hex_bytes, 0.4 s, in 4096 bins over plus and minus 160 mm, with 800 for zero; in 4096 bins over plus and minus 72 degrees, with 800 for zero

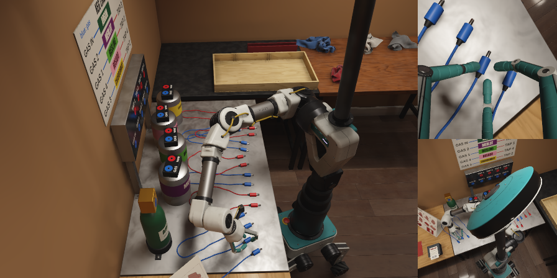R 126 1149 586, 39 90 21, 47 0 -88, 25, tips 0 -20 199, 16 9 198, -16 9 198. Base. Camera 1181, -2 70 71, 100 2 0

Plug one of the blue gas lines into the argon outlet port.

7AE8048A28067F57F0CF6800800800800800800800800800800800800
